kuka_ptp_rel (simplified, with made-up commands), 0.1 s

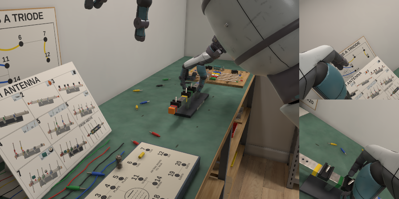R joints 97 41 -99 121 33 -78 91, 641 -56 106, 4 0 -100, 100 -2 4, 28, tips 21 25 153, 22 92 155, 9 56 88. L joints 34 58 28 114 69 -78 1, 625 548 452, 42 -7 -91, -89 16 -42, 119, tips 21 14 152, 30 -130 154, 6 -130 154. Torso joints 508. Base. Camera 286 1056 498, 42 -83 -37, -89 -45 0

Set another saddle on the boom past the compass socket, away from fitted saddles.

R: PTP_REL {A1 0.44, A2 0.33, A3 0.45, A4 0.51, A5 0.69, A6 -0.38, A7 -0.34}
R: GRIP(27.8)
R: SET_middle({middle_x 0.0, middle_y -0.2, middle_z 1.0})
